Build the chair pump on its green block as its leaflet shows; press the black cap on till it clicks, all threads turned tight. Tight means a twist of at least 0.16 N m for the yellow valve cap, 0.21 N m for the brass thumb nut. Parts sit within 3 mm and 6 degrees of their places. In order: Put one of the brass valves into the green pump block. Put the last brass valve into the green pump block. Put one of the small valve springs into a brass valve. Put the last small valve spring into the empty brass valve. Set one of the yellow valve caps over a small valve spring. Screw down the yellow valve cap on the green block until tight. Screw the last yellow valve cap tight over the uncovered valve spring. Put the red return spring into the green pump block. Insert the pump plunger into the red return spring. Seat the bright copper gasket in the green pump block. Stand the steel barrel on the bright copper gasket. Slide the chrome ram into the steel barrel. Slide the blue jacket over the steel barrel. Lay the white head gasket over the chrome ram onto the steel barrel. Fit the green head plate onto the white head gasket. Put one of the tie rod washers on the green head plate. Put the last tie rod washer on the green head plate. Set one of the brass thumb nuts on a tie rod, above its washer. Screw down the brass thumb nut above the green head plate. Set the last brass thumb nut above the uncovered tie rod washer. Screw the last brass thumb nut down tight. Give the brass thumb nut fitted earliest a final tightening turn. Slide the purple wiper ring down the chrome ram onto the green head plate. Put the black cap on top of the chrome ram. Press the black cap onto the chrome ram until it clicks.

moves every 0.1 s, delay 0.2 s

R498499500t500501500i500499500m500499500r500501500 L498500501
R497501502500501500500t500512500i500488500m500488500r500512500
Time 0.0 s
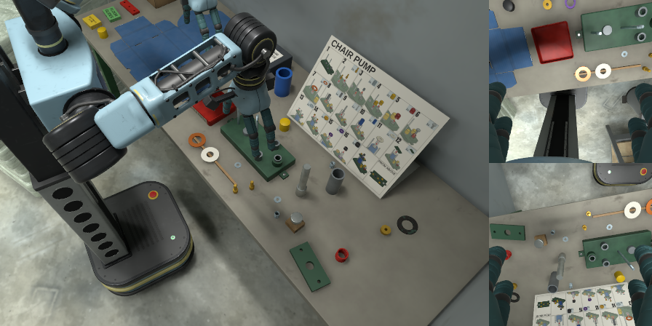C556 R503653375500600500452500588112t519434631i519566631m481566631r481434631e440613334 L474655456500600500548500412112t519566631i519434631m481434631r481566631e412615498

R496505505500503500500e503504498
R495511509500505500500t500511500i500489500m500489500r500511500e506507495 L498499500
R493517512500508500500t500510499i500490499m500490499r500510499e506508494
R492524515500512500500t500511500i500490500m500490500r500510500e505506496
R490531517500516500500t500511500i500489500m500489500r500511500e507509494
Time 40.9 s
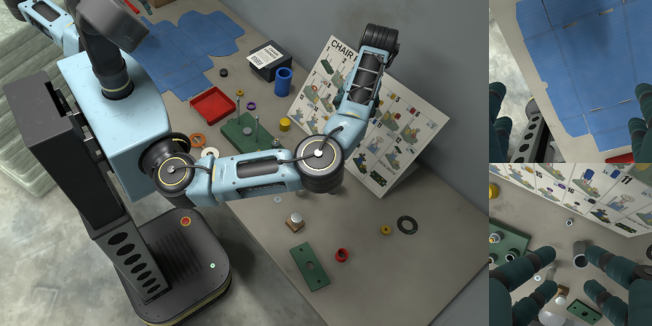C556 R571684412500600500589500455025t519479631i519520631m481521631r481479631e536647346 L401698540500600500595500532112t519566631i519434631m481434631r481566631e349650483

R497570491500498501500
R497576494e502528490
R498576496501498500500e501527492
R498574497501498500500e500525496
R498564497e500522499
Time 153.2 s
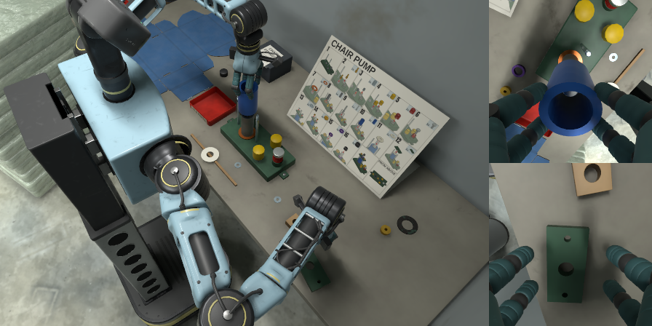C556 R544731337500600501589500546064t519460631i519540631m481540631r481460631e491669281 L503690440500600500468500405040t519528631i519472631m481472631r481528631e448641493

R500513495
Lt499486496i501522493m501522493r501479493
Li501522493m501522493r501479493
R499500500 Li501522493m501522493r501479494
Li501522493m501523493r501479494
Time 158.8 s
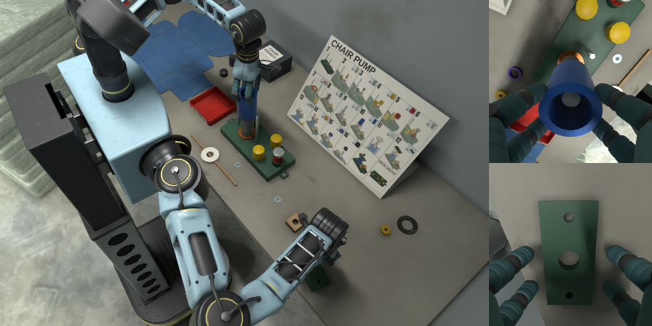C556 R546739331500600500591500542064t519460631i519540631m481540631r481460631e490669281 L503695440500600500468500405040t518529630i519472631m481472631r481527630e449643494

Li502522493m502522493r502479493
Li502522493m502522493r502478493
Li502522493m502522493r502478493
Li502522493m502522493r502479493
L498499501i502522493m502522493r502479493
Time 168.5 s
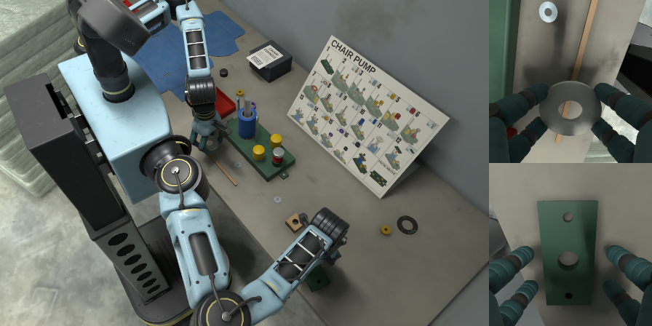C556 R546739331500600500591500542064t519460631i519540631m481540631r481460631e490669281 L474727422501600500437501422038t519528630i519474631m481471631r481527631e453656493

L519431513500499501500e487472503
L525435517e488475502
L535444524e492481500
L544455529500500500500e496489499
L549471532e502497497
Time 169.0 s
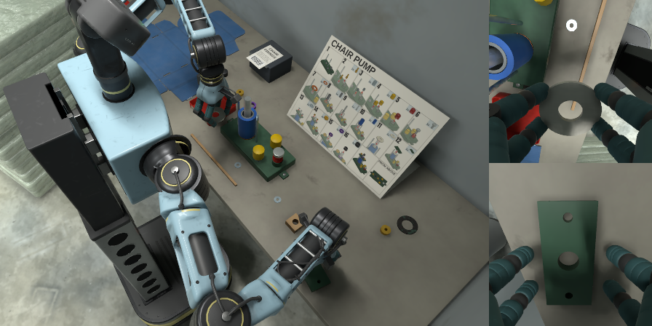C556 R546739331500600500591500542064t519460631i519540631m481540631r481460631e490669281 L482699426500600500438500422038t519528630i519474631m481471631r481527631e448644495

L548487532e506503496
L539505526e507507497
L527518519
L515523511
L506521506
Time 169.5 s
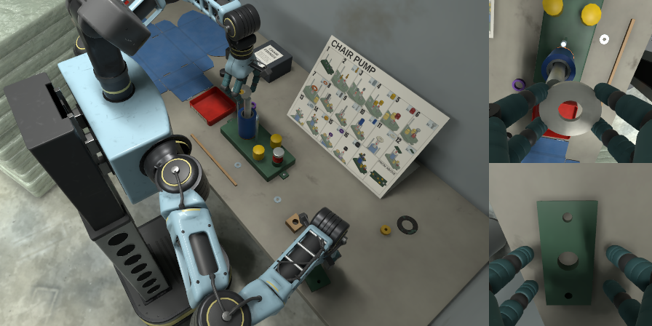C556 R546739331500600500591500542064t519460631i519540631m481540631r481460631e490669281 L500691438500600499438499422038t519528630i519474631m481471631r481527631e448642494

L501513502
L499507501
hold
hold
hold
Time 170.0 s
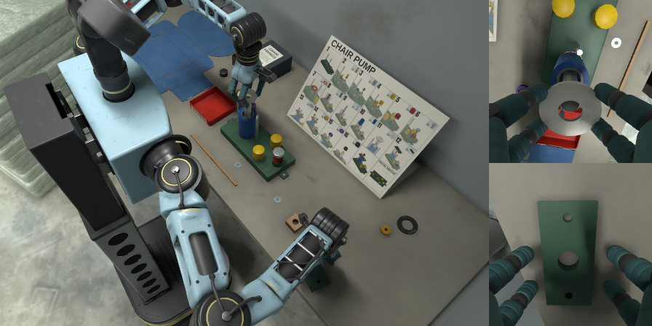C556 R546739331500600500591500542064t519460631i519540631m481540631r481460631e490669281 L503697440500600500438500422038t519528630i519474631m481471631r481527631e449645494

L499501499
L500502499
hold
hold
L499501500
L499502500
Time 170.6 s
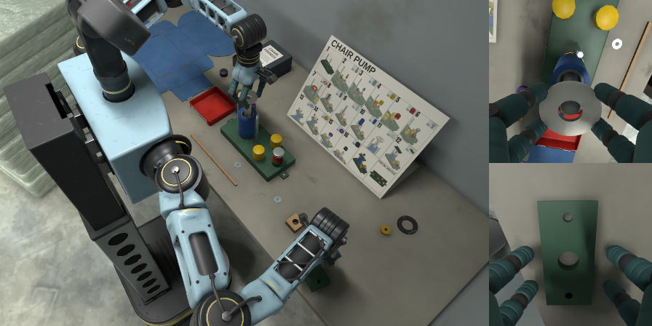C556 R546739331500600500591500542064t519460631i519540631m481540631r481460631e490669281 L504698440500600500438500422038t519528630i519474631m481471631r481527631e450646494

L498503500
L498505500
L498511500
L499519500
L499528500
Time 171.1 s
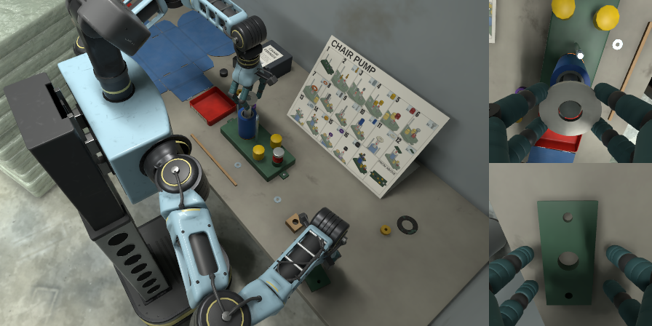C556 R546739331500600500591500542064t519460631i519540631m481540631r481460631e490669281 L504699440500600500438500422038t519528630i519474631m481471631r481527631e450646494

L499534500
L499534500
L499529500
L499519500
hold
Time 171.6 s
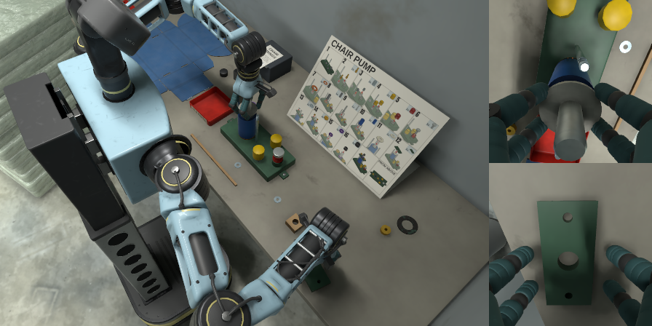C556 R546739331500600500591500542064t519460631i519540631m481540631r481460631e490669281 L504711440500600500438500422038t519528630i519474631m481471631r481527631e451651495

hold
hold
R498505500 Lt500494499i500509498m500510498r500491498
R497510500 Lt500498500i500503500m500503500r500497500
R497515500 Lt500501500i500499500m500499500r500501500
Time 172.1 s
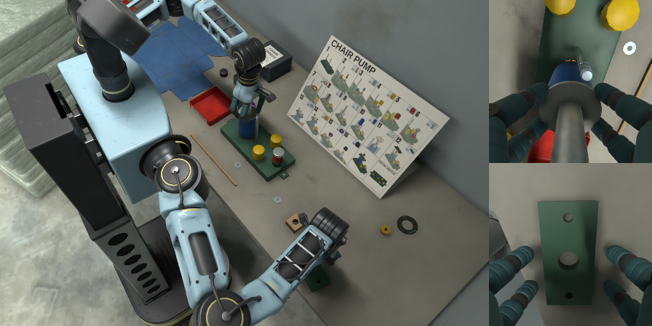C556 R546739331500600500591500542064t519460631i519540631m481540631r481460631e490669281 L504715439500600500438500422038t519528630i519474631m481471631r481527631e451653495

R498515500t500505500i500496500m500495500r500505500 Lt500503500i500497500m500497500r500503500
Lt500505500i500495500m500495500r500505500
R499505500t500505500i500496500m500495500 Lt500507500i500492500m500493500r500508500
Rt500505500i500495500m500495500r500505500 Lt500505500r500509500
Rt500501500i500495500m500495500r500505500 Lm500498500r500506500
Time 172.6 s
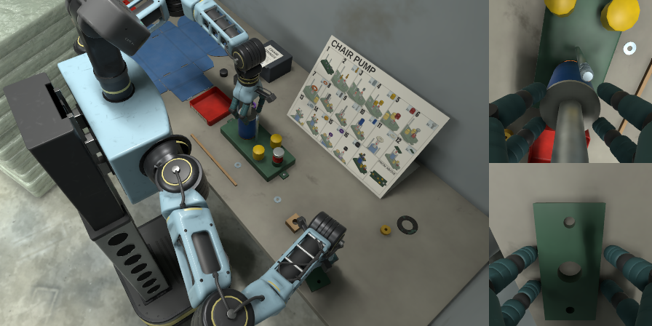C556 R545744331500600500591500542058t519464631i519537631m481537631r481463631e491668281 L504715439500600500438500422046t519532631i519470631m481467631r481531631e451654495

Ri500495500m500495500r500500499 Li500498500r500502500
Rt500501500i500499500m500499500r500501500
Rt500507499i500491498m500490498r500510498 Lr500499500
Rt500514498i500482496m500482496r500521496
Rt500517497i500476494m500476494r500526494
R498497501m500476494 L499498501
R498488503 L499490501
R496477508500499500500 L499480501
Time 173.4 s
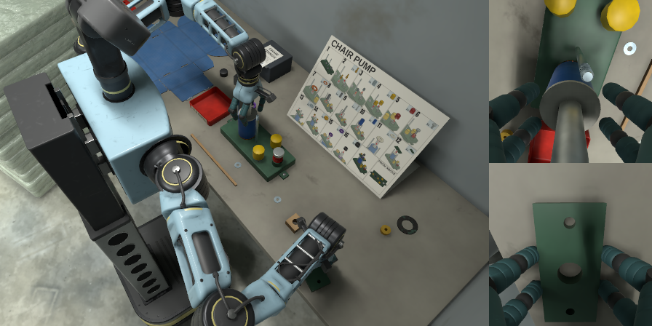C556 R545745331500600500591500542050t519466631i519533631m481533631r481466631e491668281 L504715439500600500438500422055t519536631i519464631m481464631r481536631e451654495

R491464522 L498465500
R484455538500498500500e512500504 L497455500
R478454553500497500500e525500510 L496453501
R474456563500496500500 L493458503
R473460567500496500500 L482465508
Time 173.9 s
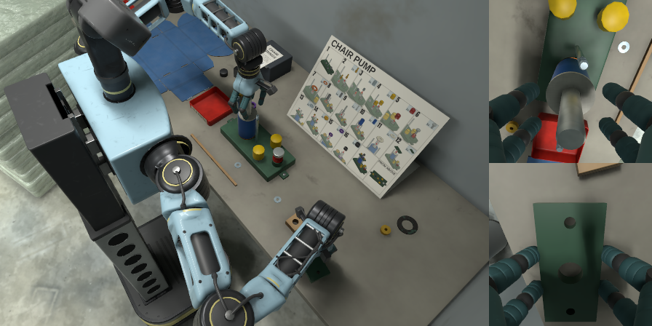C556 R543736337500600500590500543050t519467631i519533631m481533631r481467631e492668281 L504706439501600500438500422055t519536631i519464631m481464631r481536631e450650495

R472462569500495500500 L467471514e475486515
R471463570500495500500 L451475521e461489524
R470463571500495500500 L439477525e451492528
R470463571501495500500 L433478527e444496528
R470463571501495500500 L432479528
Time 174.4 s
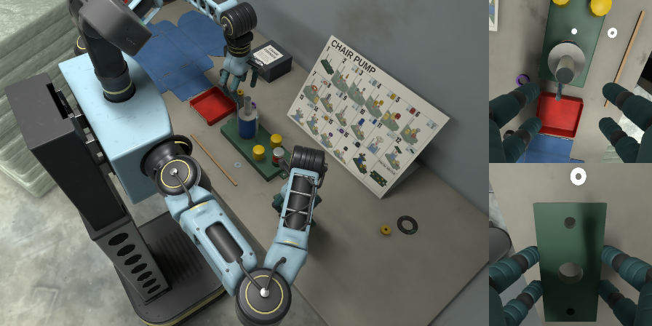C556 R532718366500600500587500549050t519467631i519533631m481533631r481467631e515662295 L493690444501600500438501422055t519536631i519464631m481464631r481536631e438643501

R471464570501495500500 L433481527
R471463570501496500500e534466576 L436482526
R471463571501496500500e525465578 L443484523
R470463571501496500500e516466579 L452487519
R470464571501495500500e508471580 L464490514
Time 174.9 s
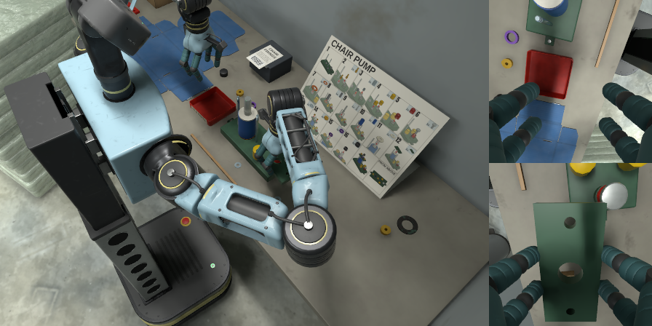C556 R521704395500600500584500554050t519467631i519533631m481533631r481467631e533649323 L467682455502600500438501422055t519536631i519464631m481464631r481536631e413644510

R470466571501495500500e500475579 L475494509
R471470571501496501500e493479577 L486497505
R472477569501496501500e487483573
R475491560
R480505547
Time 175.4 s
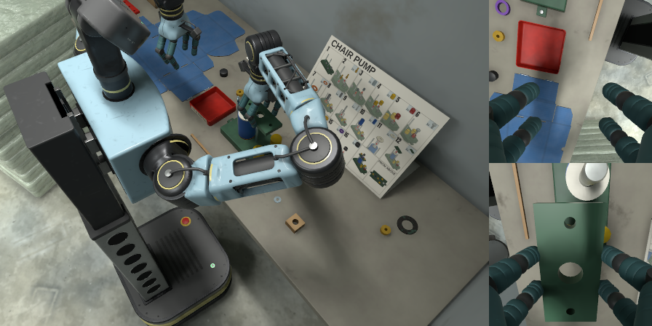C556 R511692421500600499581500559050t519467631i519533631m481533631r481467631e534640349 L455678460501600500438501422055t519536631i519464631m481464631r481536631e402646511

R487515529502499500500
R493517515
R497512505501499500500
hold
L499499498
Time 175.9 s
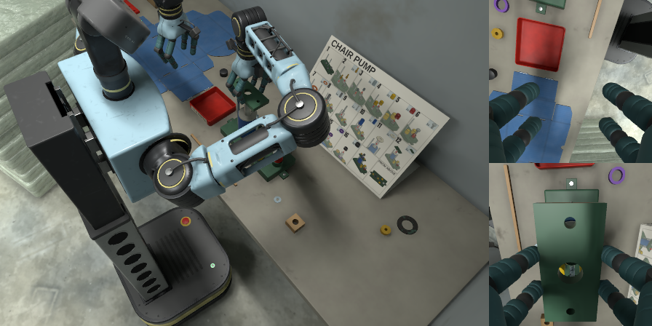C556 R503694440500600500579500561050t519467631i519533631m481533631r481467631e530640369 L455679461500600500438500422055t519536631i519464631m481464631r481536631e402645511

hold
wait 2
R500498498
R500499497 L500499497
hold
R500498497
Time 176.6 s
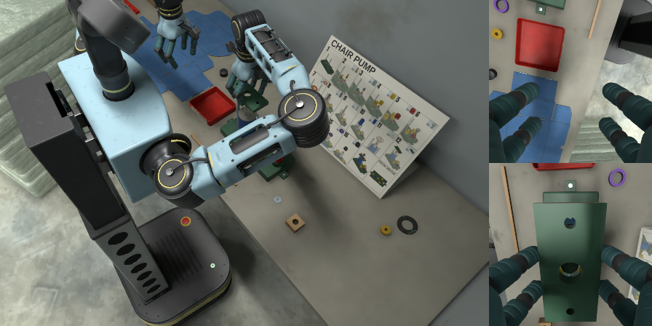C556 R503695440500600500579500562050t519467631i519533631m481533631r481467631e530640369 L455678461500600500438500422055t519536631i519464631m481464631r481536631e402645511

hold
hold
hold
R499499498
R499501498
R499502499
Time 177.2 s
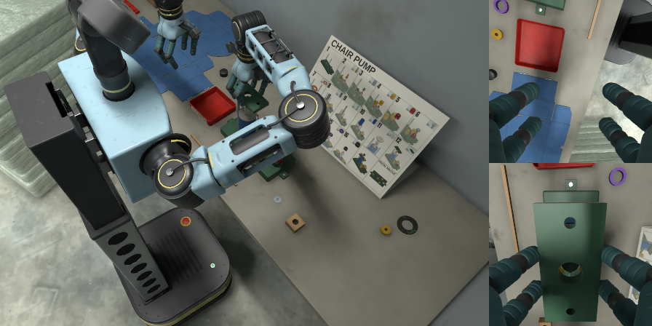C556 R504695440500600500579500562050t519467631i519533631m481533631r481467631e530640368 L455678460500600500438500422055t519536631i519464631m481464631r481536631e402645511

R499502499
R499502499
R499503498
R499505498
R500508498
